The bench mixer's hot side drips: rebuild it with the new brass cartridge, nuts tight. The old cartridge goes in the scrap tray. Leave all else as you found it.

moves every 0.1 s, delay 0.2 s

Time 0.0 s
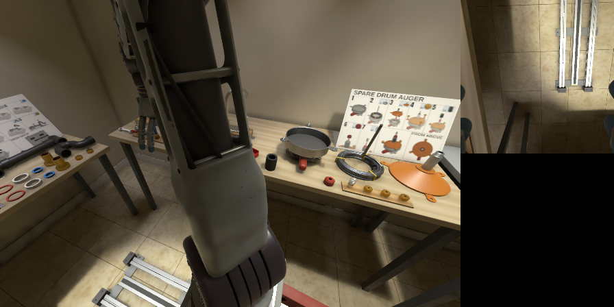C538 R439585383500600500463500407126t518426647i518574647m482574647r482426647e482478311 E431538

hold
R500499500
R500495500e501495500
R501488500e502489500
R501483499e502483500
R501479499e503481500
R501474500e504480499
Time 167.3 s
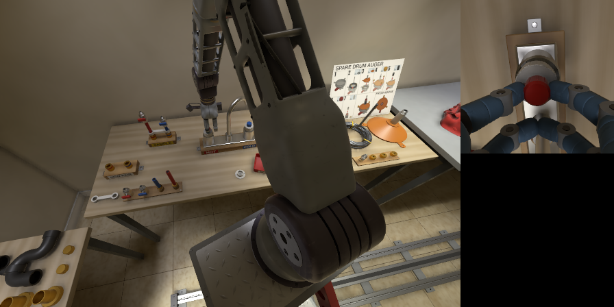C554 R480647393500600500498500600017t518484646i518517646m482506643r482495643e501505345 E472554

R494501492500560500500
R493501493500559500500
R492501495500559500500
R491501497500559500500
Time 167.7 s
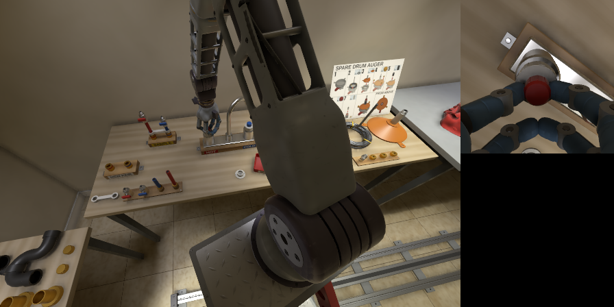C554 R478647390500600500576500565017t518484646i518517646m482506643r482495643e500504343 E472554

R490501498500560499500
R490501501500560499500
R491501503500558500500
R493501504500550500500
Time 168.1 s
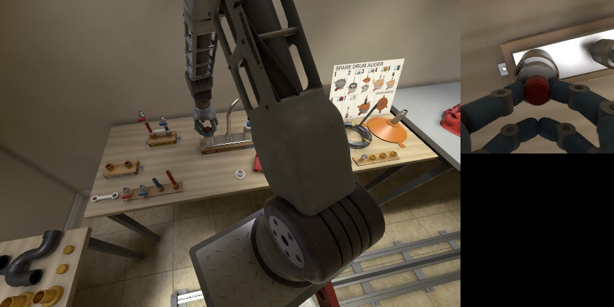C554 R474647389500600500599500485017t518484646i518517646m482506643r482495643e498504342 E472554

R495501503500539500500
R497501502500522500500
R499501501500508500500
hold
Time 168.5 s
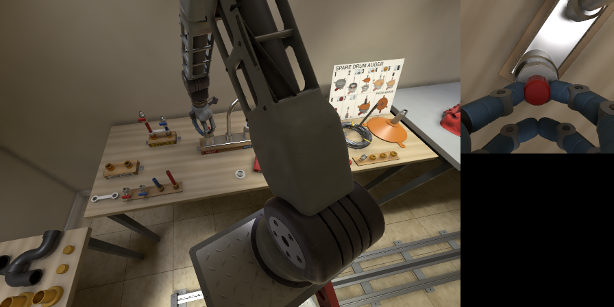C554 R472647390500600500569500428017t518484646i518517646m482506643r482495643e496505342 E472554

hold
R500500500t500511496i500483494m500493497r500507497
R500499500t500504499i500494498m500497499r500502499
R500499500500498500500t500499500i500501500m500501500r500499500
R500498500
R500499500500498500500t500499500m500501500
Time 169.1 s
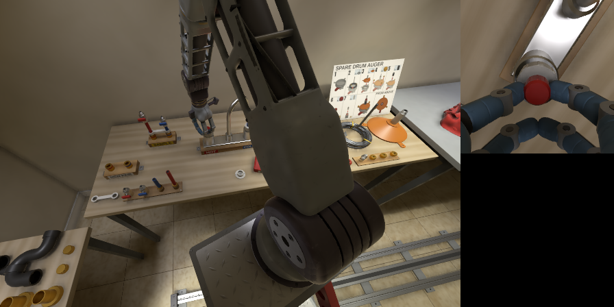C554 R472647390500600500567500426018t518483647i518517647m482506643r482494643e496505342 E472554

R501499499500497500500i500500499m500501500r500499500
R502500499500487500500t500498499i500502499m500503500r500497500
R503499498500475500500t500493499i500507499m500510501r500490501
R505500497499460500500t500492499i500507500m500512502r500487502
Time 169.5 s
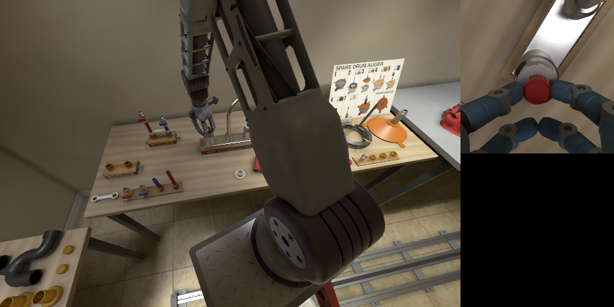C554 R472646390500600500570500428022t518481647i518519647m482508643r482493643e496505342 E472554

R507500496499448500500t500496501i500504501m500512503r500488503
R509500498500442500500t500500501i500500501r500491503
R509500500500441501500m500505502
R509500502500441500500
